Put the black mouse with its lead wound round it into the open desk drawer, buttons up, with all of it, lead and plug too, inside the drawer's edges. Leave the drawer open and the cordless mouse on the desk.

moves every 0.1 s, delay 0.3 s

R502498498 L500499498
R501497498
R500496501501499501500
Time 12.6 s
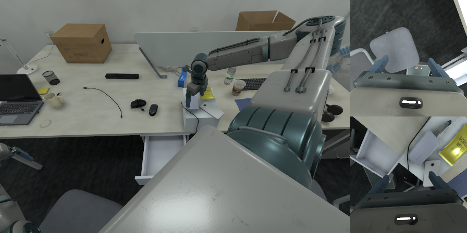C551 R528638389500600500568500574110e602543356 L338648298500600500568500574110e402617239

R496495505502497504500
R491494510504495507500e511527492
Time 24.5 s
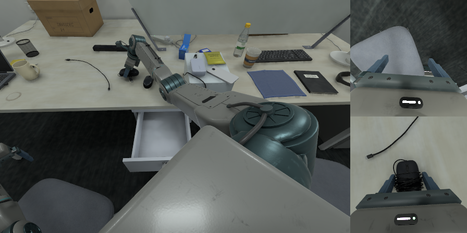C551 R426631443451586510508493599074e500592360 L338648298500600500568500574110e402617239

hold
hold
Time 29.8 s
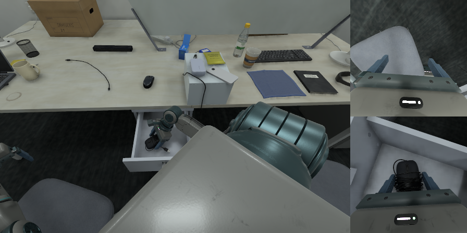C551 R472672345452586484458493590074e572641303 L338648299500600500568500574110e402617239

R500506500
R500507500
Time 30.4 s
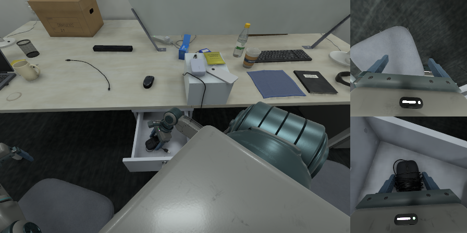C551 R472675345452586484458493590074e571642302 L338648299500600500568500574110e402617240

hold
hold
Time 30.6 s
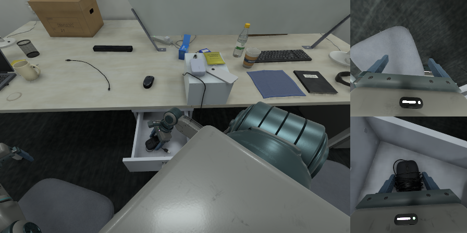C551 R472675345452586484458493590074e571642302 L338648299500600500568500574110e402617240

R501499500500500500531
hold
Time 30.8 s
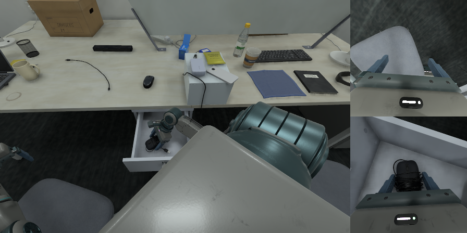C551 R472675345452586484458493590074e571642301 L338648299500600500568500574110e402617239

hold
hold
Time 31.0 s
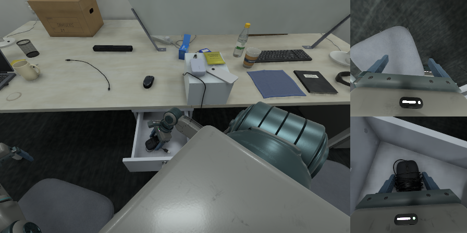C551 R472675345452586484458493590074e571642301 L338648299500600500568500574110e402617239

R500499499
hold
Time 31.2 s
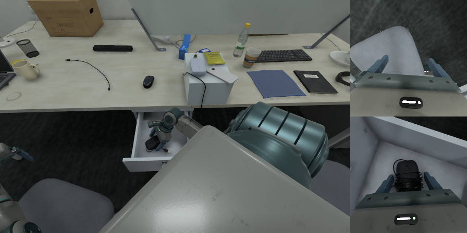C551 R472675345452586484458493590094e571642302 L338648299500600500568500574110e402617239

R501497499
R506489501
R511478503
R518463505
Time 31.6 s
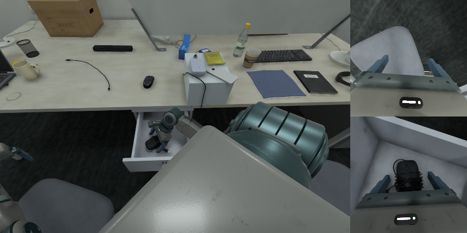C551 R472675345452586484458493590105e571642302 L338648299500600500568500574110e402617239

R521450506
R520439505
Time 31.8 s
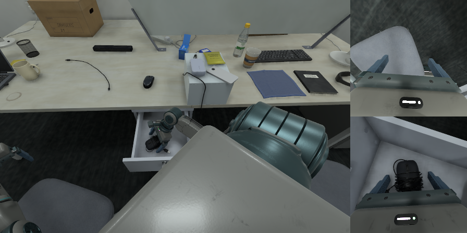C551 R472674345452586484458493590105e572641302 L338648299500600500568500574110e402617239

R516433504
R510430502
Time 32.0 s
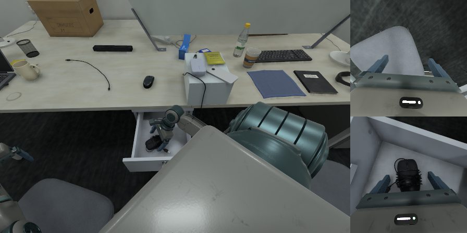C551 R475670346452586484458493590105e575639305 L338648299500600500568500574110e402617239

R505432500
R502440498
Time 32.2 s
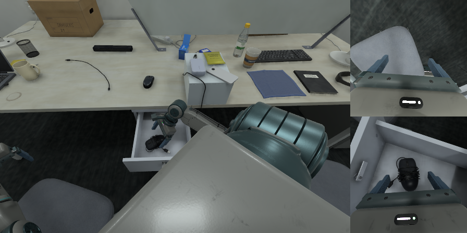C551 R477664347452586484458493590105e581634312 L338648299500600500568500574110e402617239

R500452498
R500469498
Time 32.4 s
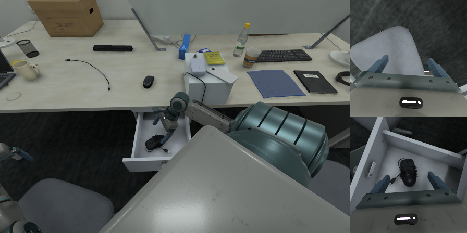C551 R480651348452586484458493591105e586628320 L338648299500600500568500574110e402617239

R500483499
hold
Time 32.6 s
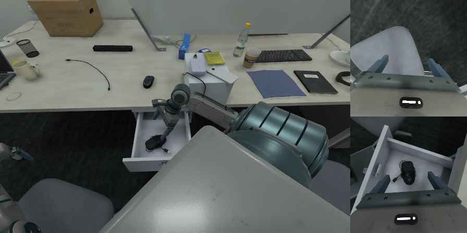C551 R480641348452586484458493590105e587622327 L338648299500600500568500574110e402617239

hold
hold
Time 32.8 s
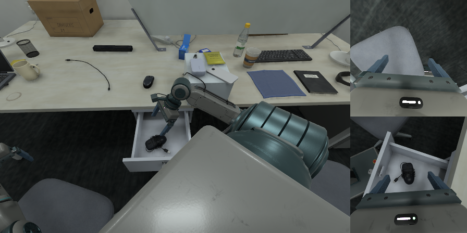C551 R480636348452586484458493590105e588619331 L338648299500600500568500574110e402617239

hold
hold
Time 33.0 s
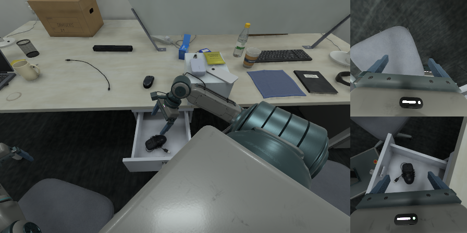C551 R480634348452586484458493590105e588618332 L338648299500600500568500574110e402617239

hold
hold
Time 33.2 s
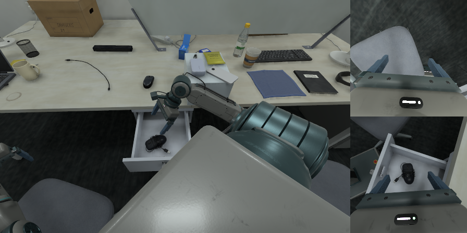C551 R480634348452586484458493590105e588618332 L338648299500600500568500574110e402617239

hold
hold
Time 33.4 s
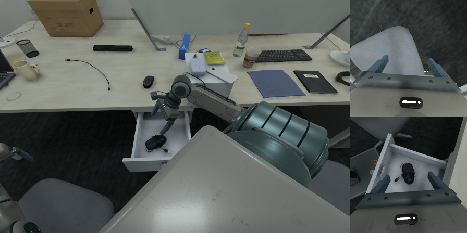C551 R480633348452586484458493590105e588618332 L338648299500600500568500574110e402617239

hold
hold
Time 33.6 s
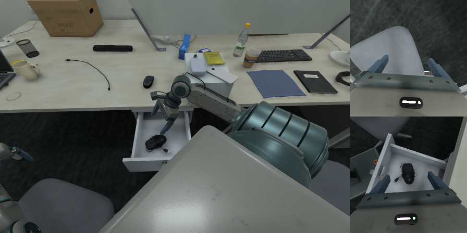C551 R480634348452586484458493590105e588618332 L338648299500600500568500574110e402617239

hold
hold
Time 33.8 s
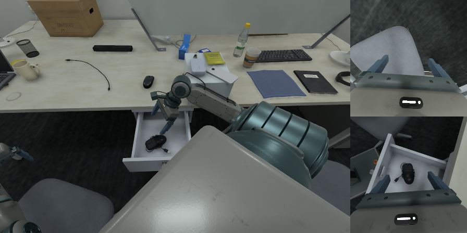C551 R480634348452586484458493590105e588618332 L338648299500600500568500574110e402617239

done
